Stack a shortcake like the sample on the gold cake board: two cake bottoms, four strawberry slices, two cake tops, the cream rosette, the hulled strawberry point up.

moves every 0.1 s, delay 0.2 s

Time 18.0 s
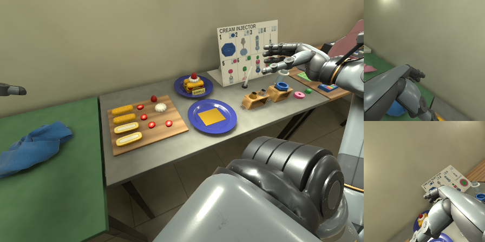C547 R563549356413532538538492592096t517487622i529606624m506607625r482607621e585604259 L407539312529552580593506463096t517513622i529394624m506393625r482393621e381561195 E454547

hold
B496500494
B487500480
L502499499 B475501460
R506499497 L505497498 B467502445
B463502441
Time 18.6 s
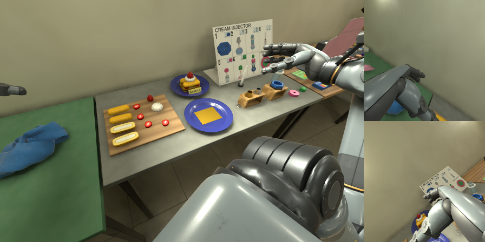C548 R563549356414533538538492592096t517487622i529606624m506607625r482607621e584604260 L407540312529552580593505463096t517513622i529394623m506393625r482393621e382560193 E454547

B465502446
B472501458
B483501475
R495500502
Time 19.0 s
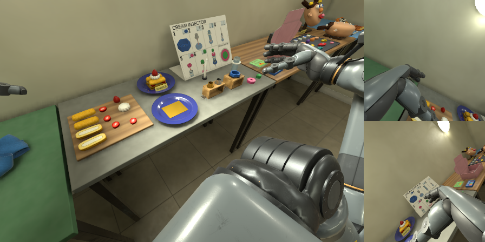C547 R563549356413532538538492592096t517487622i529606623m506607625r482607621e582604262 L407538313529552581593506463096t517513622i529394623m506393625r482393621e379561194 E454547

R495501503 L496502501
hold
hold
hold
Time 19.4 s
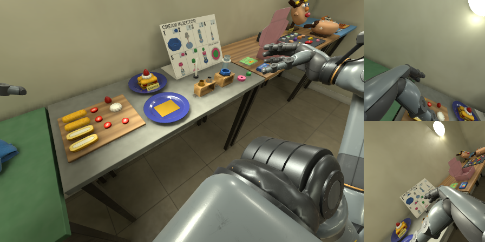C548 R563549356413533538538492592096t517487622i529606623m506607625r482607621e585604258 L407539312529552580593506463096t517513622i529394623m506393625r482393621e382560195 E454547

hold
hold
hold
hold
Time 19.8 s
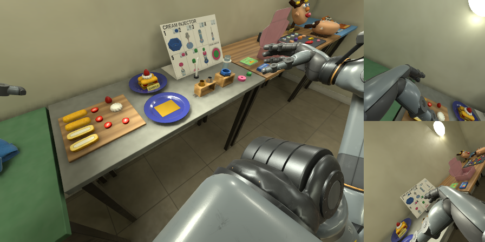C547 R563549356413532538538492592096t517487622i529606623m506607625r482607621e584604259 L407539312529552581593506463096t517513622i529394623m506393625r482393621e381561195 E454547

hold
E506498
E526491
E555481
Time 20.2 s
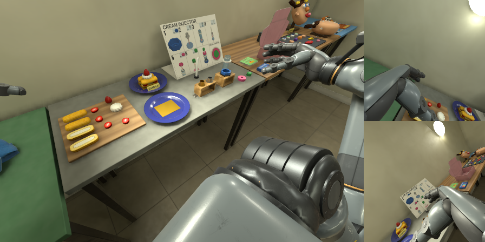C547 R563549356414532538538492592096t517487622i529606623m506607625r482607621e584604259 L407539312529552580593506463096t517513622i529394623m506393625r482393621e381561195 E454547

E578473
E582471
E562478
hold
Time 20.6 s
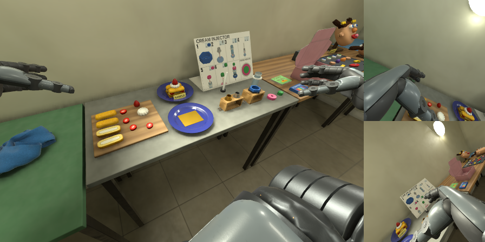C543 R590550336425532557558492581096t517487622i529606623m506607625r482607621e589606237 L429541330547552572582506442096t517513622i529394623m506393625r482393621e376562222 E467543

hold
hold
hold
hold
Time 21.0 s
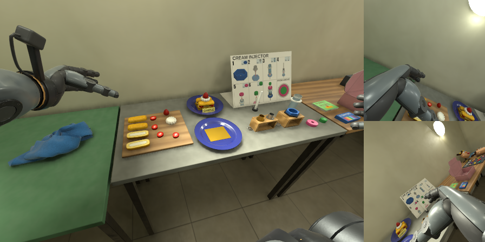C539 R607552319435532569571492570096t517487622i529606623m506607625r482607621e589607221 L446542340558552563571506430096t517513622i529394623m506393625r482393621e377563242 E477539

hold
L497500500
L485500499500497500500
L471500498500493500500
L462500497500491500500
L458500496500490500500
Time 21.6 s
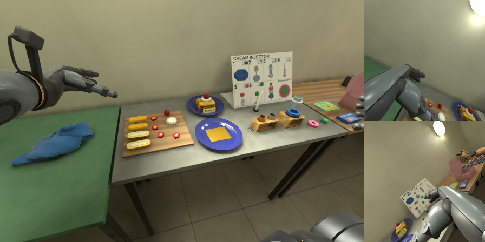C539 R607552319435532569571492570096t517487622i529606623m506607625r482607621e589607221 L444542340557552564572506431096t517513622i529394623m506393625r482393621e376563240 E477539

L460501495500491500500
L467500494500492500500
L481500496
L494500499
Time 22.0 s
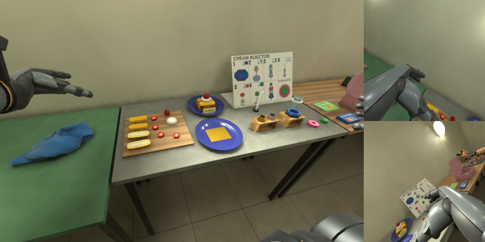C539 R607552319435532569571492570096t517487622i529606623m506607625r482607621e589607221 L426542339548552571581506441096t517513622i529394623m506393625r482393621e373562230 E477539

hold
hold
hold
Rm500493500r500499500
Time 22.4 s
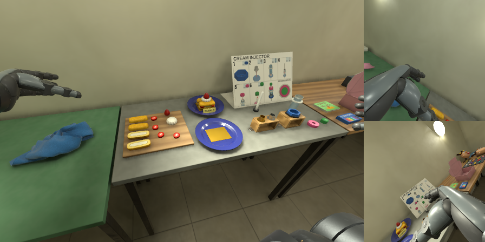C539 R607552319435532569571492570096t517487622i529606623m506607625r482607621e589607221 L421542338545552573583506445096t517513622i529394623m506393625r482393621e372561226 E477539

Rm500467495r502480501
Rm500445474r504449488
Ri500499500m500449458r505438458
Rm500472461r503458448
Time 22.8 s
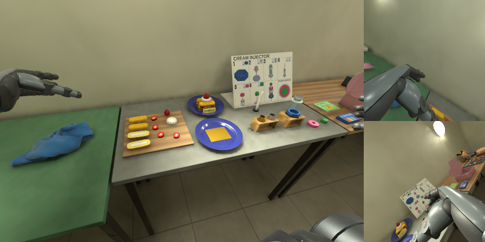C539 R607552319435532569571492570091t517487622i529606623m506584622r483594622e589607221 L421542338545552573583506445096t517513622i529394623m506393625r482393621e372561226 E477539

Rr500485461
Rm500497492
Rm500500495r500500495
Rm500500496
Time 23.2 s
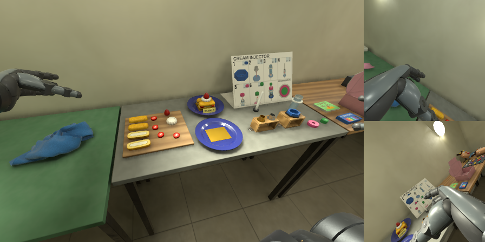C539 R607552319435532569571492570071t517487622i529605624m506544579r487540570e589607221 L421542338545552573583506445096t517513622i529394623m506393625r482393621e372561226 E477539

R499499501500500501500
R497497504501499503500
R494495508502498506500
R491492512503497509500e504500505
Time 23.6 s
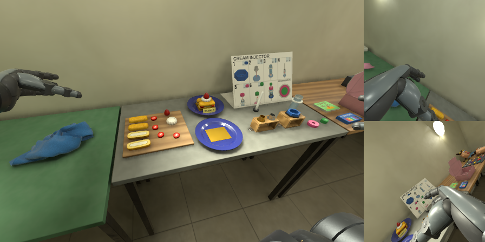C539 R606551320434531569571493570071t517487622i529605624m506544575r487540567e589607222 L421542338545552573583506445096t517513622i529394623m506393625r482393621e372561226 E477539

R487489515504496512500e506499506
R484487518504495516500e507500510
R481484521504493519500e508500513
R478482523504492522500e508499515
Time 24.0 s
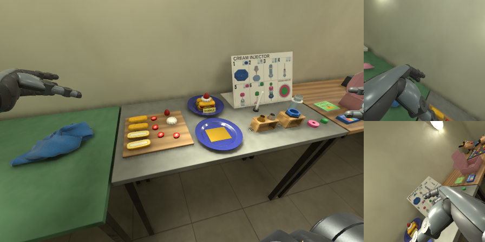C539 R602547325428517567568500574071t517487622i529605624m506544575r487540567e591607224 L421542338545552573583506445096t517513622i529394623m506393625r482393621e372561226 E477539

R476481525503491526500e509499517 Le501503502
R474480526502489530500e510499518
R471479527500487533500e511498520
R470480528497486535500e511497522
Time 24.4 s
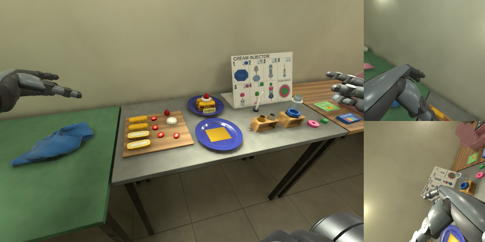C539 R591538335419485556554518582071t517487622i529605624m506544575r487540567e595607231 L421542338545552573583506445096t517513622i529394623m506393625r482393621e372562227 E477539

R469482529494485537500e511496523
R468485530491484539500e510494524
R467489532487482541500e510493525
R466495534483482542500e510491527
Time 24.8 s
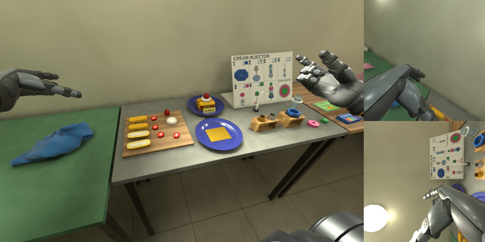C539 R578528348428444541517543589071t517487622i529605624m506544575r487540567e600605240 L421542338545552573583506445096t517513622i529394623m506393625r482393621e372562227 E477539

R465502535479482542500e510490527
R463509536475481543500e510488527
R461518537472482543500e510485527
R460529537468484542500e510483526
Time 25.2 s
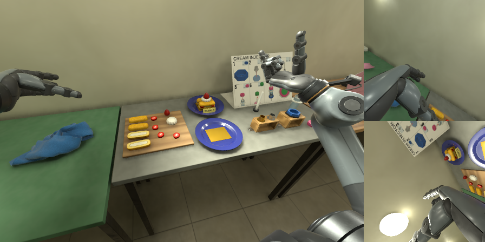C539 R564526363462418544459557571071t517487622i529605624m506544575r487540567e605601252 L421542338545552573583506445096t517513622i529394623m506393625r482393621e372562227 E477539

R461539536465486540500e509481526
R464545534463489541500
R473545534461494544500
R488536536461501547500
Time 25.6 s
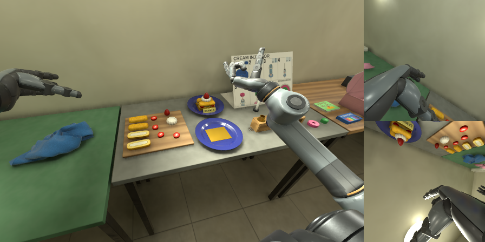C539 R549540381498435576413539531071t517487622i529605624m506544575r487540567e608595265 L421542338545552573583506445096t517513622i529394623m506393625r482393621e373562227 E477539

R504525535464508545500e504470531
R514519532468512541500e503469528
R518518527470515538500e501471525
R519520520471518535500e500473522
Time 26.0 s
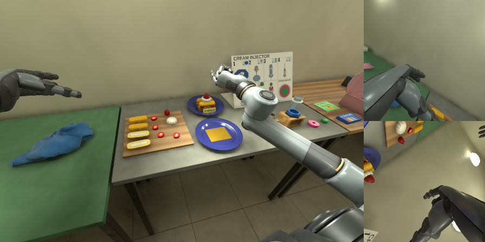C539 R546557397529494596405487528071t517487622i529605624m506544575r487540567e610585278 L421542338545552573583506445096t517513622i529394623m506393625r482393621e373562227 E477539

R519523513471521532500e499472520
R519523506472523531500e498475517
R519521500473524530500e498479513
R517520494474524528500e497482512
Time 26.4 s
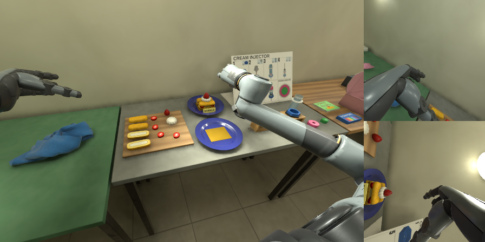C539 R555569404542552575433463564071t517487622i529605624m506544575r487540567e610574288 L421542338545552573583506445096t517513622i529394623m506393625r482393621e373562227 E477539

R514518490476522525500e498486508
R511515488478519523500e498490506
R506511487480513520500e498497504
R502507488482507519500e498501503
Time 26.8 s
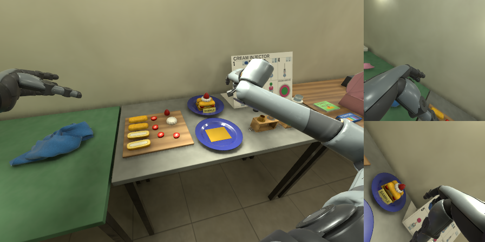C539 R562579400531589534475473593071t517487622i529605624m506544575r487540567e609566293 L421542338545552573583506445096t517513622i529394623m506393625r482393621e373562227 E477539

R500505490484502518500e499503501
R498502492487499517500e499503501
R496500492489497516500
R495498493491496516500
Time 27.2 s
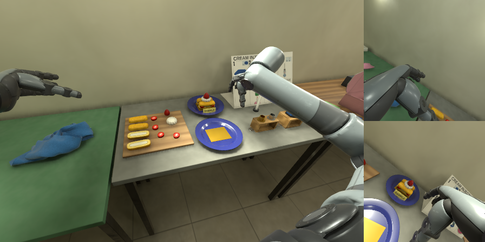C539 R561583394506600507488493599071t517487622i529605624m506544575r487540567e608566294 L421542338545552573583506445096t517513622i529394623m506393625r482393621e373562227 E477539

R494496493493496515500e499506500
R495495493494496513500e500503499
R496495494495496511500e499504500
R496495495496497509500e499504500
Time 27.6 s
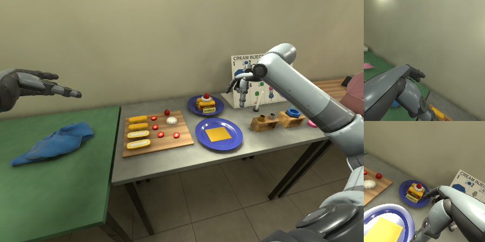C539 R558582390482598494483503599071t517487622i529605624m506544575r487540567e607569294 L421542338545552573583506445096t517513622i529394623m506393625r482393621e372562227 E477539

R497496496497497507500e499504500
R498496497498498506500e500502499
R499497498499499504500
hold
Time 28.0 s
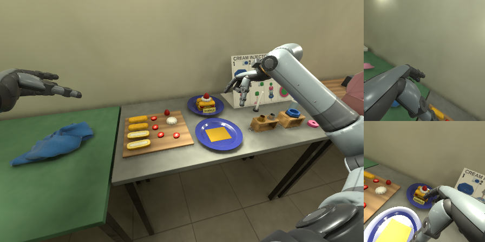C539 R556580388470595488477505597071t517487622i529605624m506544575r487540567e607570294 L421542338545552573583506445096t517513622i529394623m506393625r482393621e373562227 E477539

hold
R497501499i500499501
R486502495503500501500t500506502i499489502
R473503490506501503500t500511502i498483502
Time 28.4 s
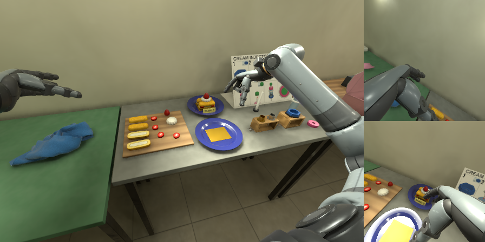C539 R556579387468594487477505597071t517487622i529605624m506544575r487540567e607571294 L421542338545552573583506445096t517513622i529394623m506393625r482393621e372562227 E477539

R462505486508501504500t500512501i499487500
R455506484509501505500t500512500i499491499
R452508483509502505500t500510500i499490500
R453509483507502505500t500512500i499489500
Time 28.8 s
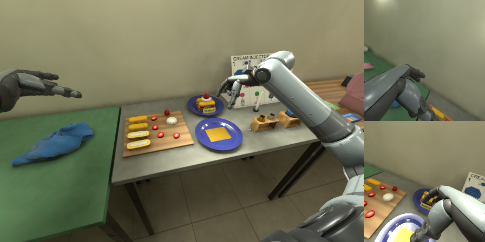C539 R542581383464593497478495597051t517499624i527589625m506544575r487540567e607575291 L421542338545552573583506445096t517513622i529394623m506393625r482393621e372562227 E477539

R453511483506501505500t500512500i500495500
R454511484505501505500t500501500
R454512485503502504500t500505500i499492499m500500499r500500499
R454512485501502504500t500498500i500498500m500501500
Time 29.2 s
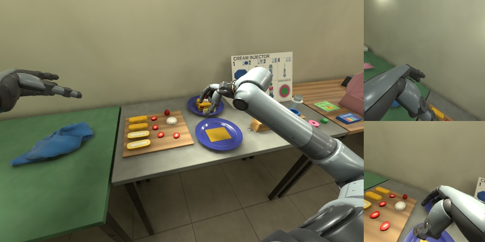C539 R521585377458590508482483597032t517512624i526579625m506544575r487540567e606582290 L421542338545552573583506445096t517513622i529394623m506393625r482393621e372562227 E477539

R454513485499502503500t500502500m500500501
R455514486497502502500t500503500i500499500m500500501
R455515486496502501500t500512498i499488498m500500498r500501498
R455516486494502501500t500501500i500501500m500500499r500500501
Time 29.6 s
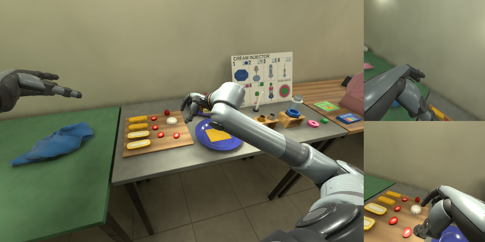C539 R501591370454588510486482597031t517513624i526577625m506544575r487540566e599588295 L421542338545552573583506445096t517513622i529394623m506393625r482393621e373562227 E477539

R455516487492501500500t500499500r500500501
R455517487491501499500m500500501
R455518488491502499500
R457518488490502499500e462506517
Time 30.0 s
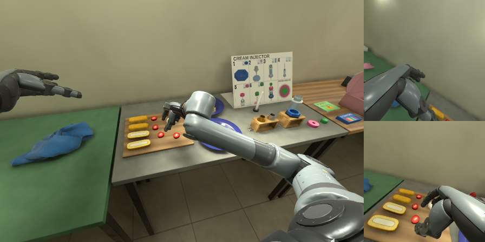C539 R481598364454589502488492599027t517516624i526576625m506544574r487540567e585594305 L421542338545552573583506445096t517513622i529394623m506393625r482393621e373562227 E477539

R465516490491501498500e469503513
R475513493494501499500e476503508
R487507496497500500500
R496502498499500500500
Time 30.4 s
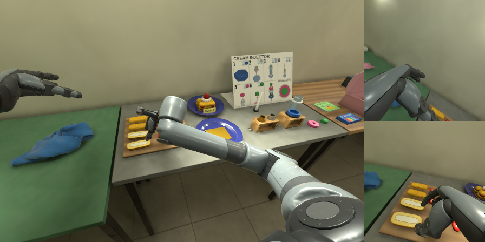C539 R464605359456589491491506599028t517516624i526577625m506544575r487540567e569596313 L421542338545552573583506445096t517513622i529394623m506393625r482393621e373562227 E477539

hold
R501499500
hold
hold
R491507499
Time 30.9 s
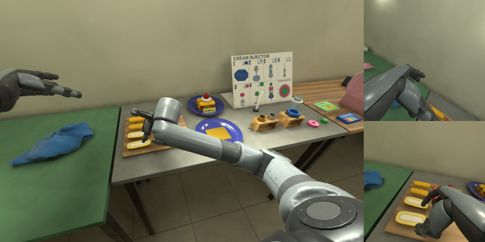C539 R461606358456589489491507599028t517516624i526577625m506544575r487540567e566597313 L421542338545552573583506445096t517513622i529394623m506393625r482393621e373562227 E477539

R483514498
R482522499500501500500
R486527499
R493524499
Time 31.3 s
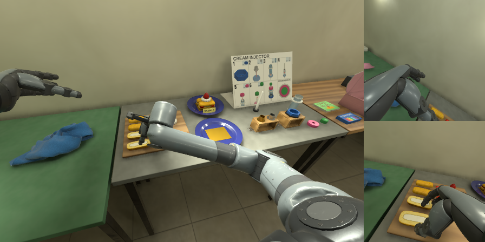C539 R457610358456589489491507599028t517516624i526577625m506544575r487540567e563598314 L421542338545552573583506445096t517513622i529394623m506393625r482393621e372562227 E477539

R499517499
R501513500
R501509500
hold
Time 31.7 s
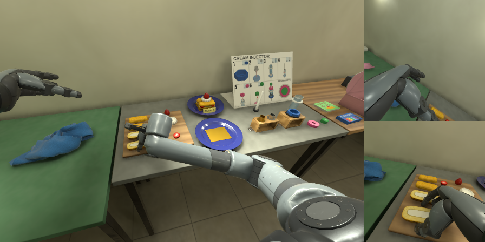C539 R454620357456589490492508599028t517516624i526577625m506544575r487540567e561601311 L421542338545552573583506445096t517513622i529394623m506393625r482393621e372562227 E477539

R500506500
Rt499499500
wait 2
R500502500
R500499500t499503500i500498500
Rt499505500i499496500
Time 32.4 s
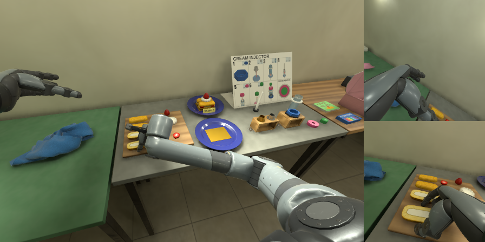C539 R454620358455589490492507599028t518516623i526577625m506544575r487540567e561602311 L421542338545552573583506445096t517513622i529394623m506393625r482393621e372562227 E477539

R500499500i500496500
Rt500504500i500496500
Rt500499500i500500501
Rt501500500i500499500m500500499r500500499
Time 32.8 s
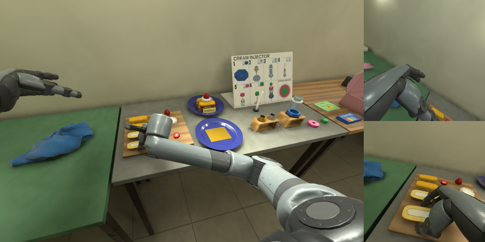C539 R454620357456589490492508599023t517519623i526573625m506544575r487540567e561602311 L421542338545552573583506445096t517513622i529394623m506393625r482393621e373562227 E477539

Rt500501500
Ri500498500
R500499500i500499500m500500499r500500499
hold
R500499500t500502500i500498500
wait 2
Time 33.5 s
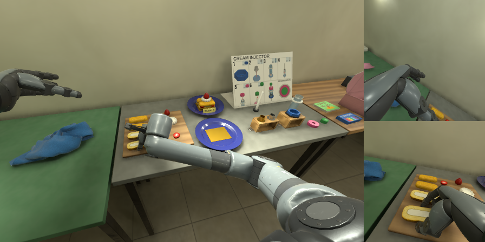C539 R454620358456589490492508599020t517521624i526571625m506544573r487540565e561602311 L421542338545552573583506445096t517513622i529394623m506393625r482393621e373562227 E477539

R500498500t500502500
R500496500i500498500
R500487499t500502500e500494505
R500478499e499491508
R501476500t500502500
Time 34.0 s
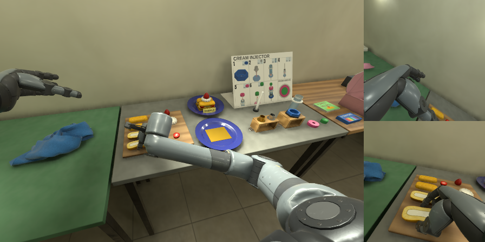C539 R454617357456589490492507599019t517522624i526570625m506544573r487540565e561601312 L421542338545552573583506445096t517513622i529394623m506393625r482393621e373562227 E477539

R500480500i500498500
R500488500
R500496500
Rt501502499i500498499
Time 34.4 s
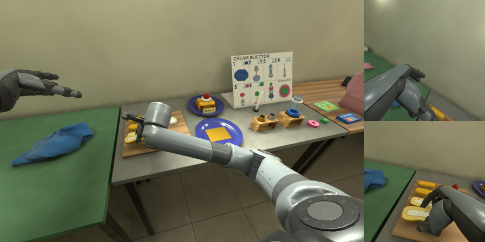C539 R454609358456589490492507599018t516523624i526569625m506544573r487540565e560598314 L421542338545552573583506445096t517513622i529394623m506393625r482393621e373562227 E477539

Ri500498499m500500501
R502499500t500502500r500500501
R514496503
R528493507501500501500
R540491511
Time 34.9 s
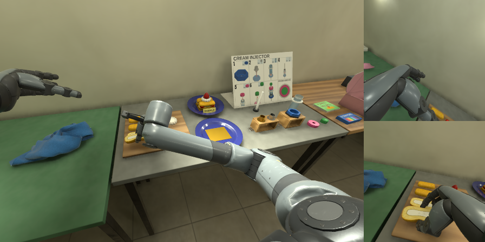C539 R455608358456589490492508599016t517523623i525568625m506544574r487540566e560598315 L421542338545552573583506445096t517513622i529394623m506393625r482393621e373562227 E477539

R547491512501500501500
R550493513502501500500e542491485
R550495514
R550496514501500500500
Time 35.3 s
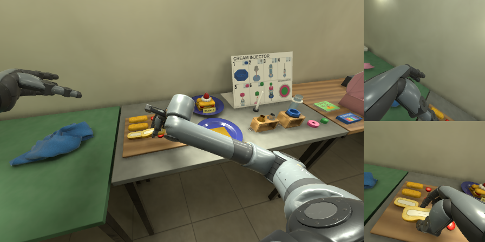C539 R473605362455589492492506600016t516524624i525568625m506544574r487540566e573597311 L421542338545552573583506445096t517513622i529394623m506393625r482393621e372562227 E477539

R550498513
R551500513500501500500
R550501514
R550503514
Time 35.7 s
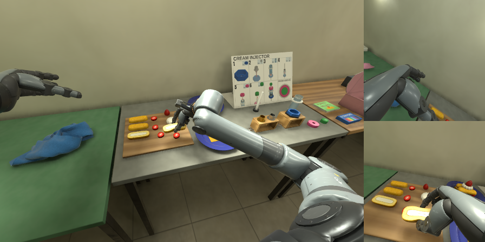C539 R496603369454589493493504600016t516524624i525568625m506544574r487540566e590592302 L421542338545552573583506445096t517513622i529394623m506393625r482393621e373562227 E477539

R550505514
R550507514499501499500
R549509514498501499500
R549512514
